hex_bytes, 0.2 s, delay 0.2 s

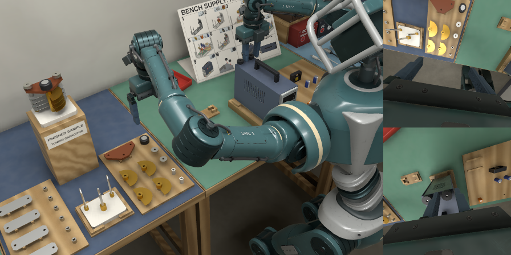R 175 808 1270, 0 100 1, 84 0 54, 36. L -130 728 884, 0 100 0, 82 0 57, 110. Base. Camera 1001, -3 67 74, 100 4 0

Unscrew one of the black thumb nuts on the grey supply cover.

8008008007FA7FEAF1AC2800800800800800800000800800800
